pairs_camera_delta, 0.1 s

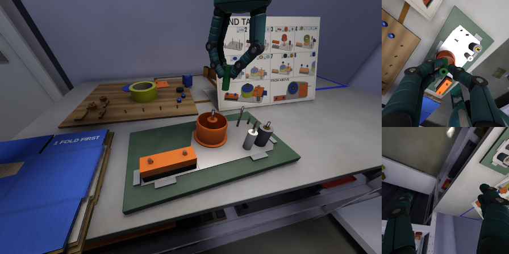R 331 -19 -8, 26 58 77, -66 -48 58, 126, tips 0 -75 146, 12 74 147, -12 74 147. L 78 -118 260, 0 77 64, 73 43 -52, 5, tips 0 12 146, 12 -10 147, -12 -10 148. Base. Head 28 40. Camera 254, 0 -77 -64

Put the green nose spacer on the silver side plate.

R: position x=+0 y=+0 z=+0 rotation rx=+0.1 ry=+0.0 rz=+0.0 | L: position x=+50 y=-3 z=+1 rotation rx=+0.1 ry=+0.2 rz=-0.2 grip=-5 thumb thumb_x=+0 thumb_y=-4 thumb_z=-2 index index_x=+0 index_y=+3 index_z=-1 middle middle_x=+0 middle_y=+5 middle_z=-1 | base forward=+0 left=+0 turn_left=+0.0 | head pan=+0.0 tilt=-0.1
